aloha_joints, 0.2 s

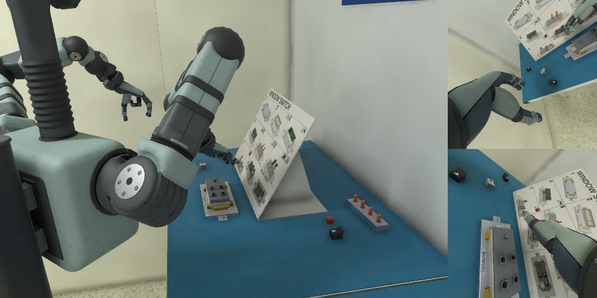R joints 137 6 53 118 54 8 18, 472 -36 81, 1 0 -100, 100 -1 1, 18, tips 50 82 67, 19 109 93, 3 117 96, -15 116 89. L joints 157 58 54 115 65 -18 -51, 458 256 228, 0 0 -100, -94 35 0, 64, tips 12 -1 105, 20 -77 105, 5 -77 105, -8 -33 56. Torso joints 664. Base. Camera -290 -644 517, 75 56 -35, 58 -81 -6
[2.733, 1.015, 0.946, 2.012, 1.142, -0.310, -0.890, 0.79, 0.012, -0.001, 0.105, 0.020, -0.077, 0.105, 0.005, -0.077, 0.105, -0.008, -0.033, 0.056, 2.392, 0.101, 0.928, 2.065, 0.946, 0.134, 0.306, 0.22, 0.050, 0.082, 0.067, 0.019, 0.109, 0.093, 0.003, 0.117, 0.096, -0.015, 0.116, 0.089, 0.664, 0.000, 0.000, 0.000]

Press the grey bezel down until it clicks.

[2.733, 1.015, 0.946, 2.013, 1.142, -0.310, -0.889, 0.80, 0.012, -0.001, 0.105, 0.020, -0.077, 0.105, 0.005, -0.077, 0.105, -0.008, -0.033, 0.056, 2.392, 0.101, 0.927, 2.065, 0.946, 0.134, 0.306, 0.00, 0.028, 0.048, 0.072, 0.014, 0.045, 0.106, 0.005, 0.038, 0.074, -0.009, 0.038, 0.074, 0.664, 0.000, 0.000, 0.000]
